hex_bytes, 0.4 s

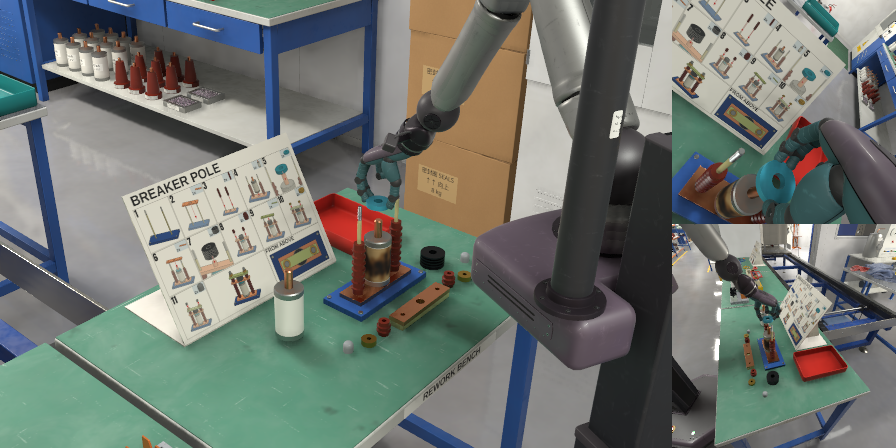R 89 738 1455, 0 100 0, -76 0 65, 40, tips 15 18 124, 24 73 126, 6 73 125, -10 40 58, -21 40 53. Camera 1756, 0 48 88, 100 -1 0

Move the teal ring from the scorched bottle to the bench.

B8E786735800800800BD580080080080080080080080080080480D7F57F980E7F6
